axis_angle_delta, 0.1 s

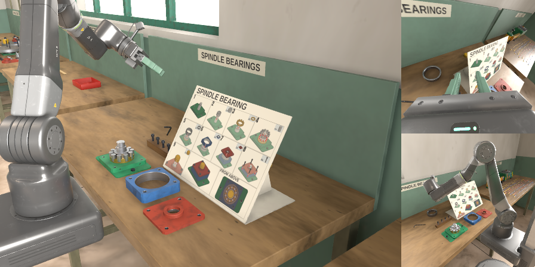R 523 196 310, 52 -66 -55, -56 -75 36, 36. Base. Camera -71 -929 576, 52 77 -37, 83 -56 -2

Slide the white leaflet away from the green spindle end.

position: 1.6 -2.4 -2.8; rotation: -0.20 0.06 -0.98 19.4
base: 0.0 0.0 0.0
